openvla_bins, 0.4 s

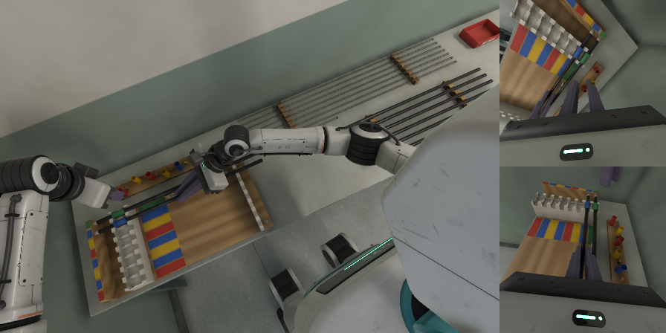R -199 83 753, -65 55 53, -40 -83 38, 11. L -345 69 659, 0 21 98, -94 -34 7, 20. Base. Camera 775, -8 -38 -92

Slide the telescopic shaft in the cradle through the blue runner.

128 128 128 128 128 127 51 128 128 128 128 128 128 56 128 128 128
